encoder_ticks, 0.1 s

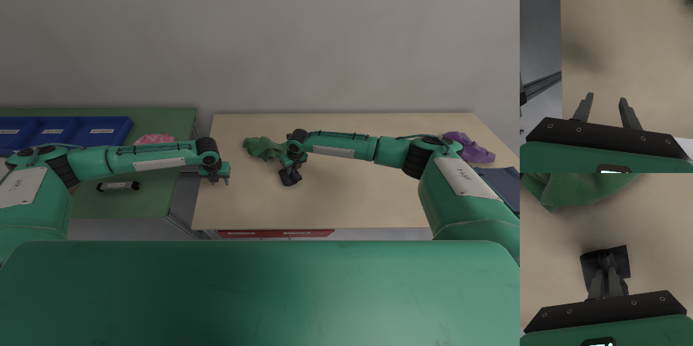R joints 67 31 -98 87 69 -71 40, 583 -147 848, 0 -1 -100, 37 -93 1, 10. L joints 66 43 -94 110 65 -77 71, 490 171 902, 0 -1 -100, -1 -100 1, 49. Torso joints 770. Base. Head 0 57. Camera 126 0 1547, 54 0 -84, 0 -100 0
2811,2400,938,3040,2839,1242,2501,10,2794,2532,977,3300,2792,1175,2850,49,770,0,0,2048,2049,2700

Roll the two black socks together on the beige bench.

2829,2392,937,3072,2835,1214,2542,5,2794,2532,977,3299,2791,1175,2850,49,771,0,0,2048,2050,2699
